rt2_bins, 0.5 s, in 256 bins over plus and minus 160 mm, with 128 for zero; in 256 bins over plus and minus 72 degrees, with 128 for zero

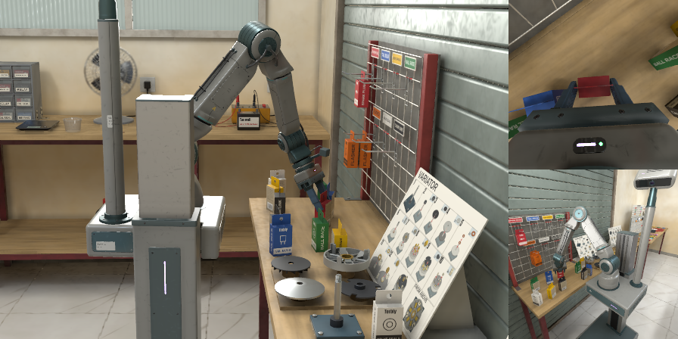R 198 -431 75, -22 -46 -86, -90 44 0, 62. Base. Camera -1767 -249 674, 97 2 -24, 2 -100 1

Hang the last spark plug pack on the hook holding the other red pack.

0 128 128 127 128 128 128 124 128 128 128
